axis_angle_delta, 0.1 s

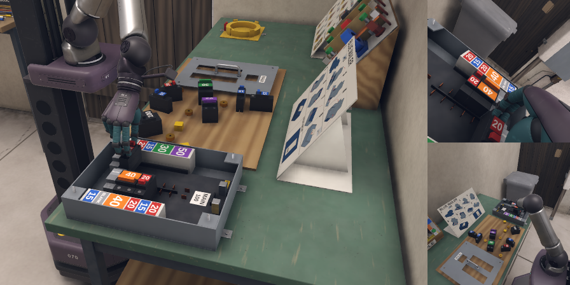R 432 -428 102, 1 -9 -100, 3 -100 9, 36, tips 15 21 124, 23 72 125, 6 72 125, -10 43 56, -22 42 51. Base. Camera 850 -1158 672, -22 80 -56, 96 27 1

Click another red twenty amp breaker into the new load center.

position: -0.1 -0.2 -0.5; rotation: -0.57 0.82 0.01 0.5; gripper: 2.1; thumb: 0.2 2.7 -0.7; index: -0.2 -1.5 -0.4; middle: 0.0 -1.2 -0.4; ring: 0.0 0.0 0.0; little: 0.1 0.0 0.0
base: 0.0 0.0 0.0
